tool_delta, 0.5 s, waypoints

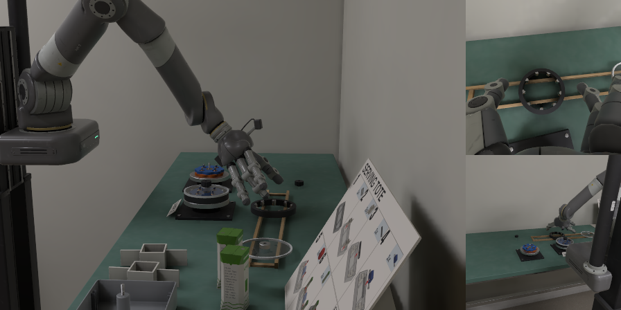R 95 432 1573, 67 71 -21, -29 -1 -96, 137, tips 0 -81 176, 30 125 157, 0 79 178, -30 125 157. Base. Camera 519, 0 22 98, 100 0 0

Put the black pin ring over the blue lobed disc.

R464501540500500500499t500500500i500500501m500500500r500500500 B500500500
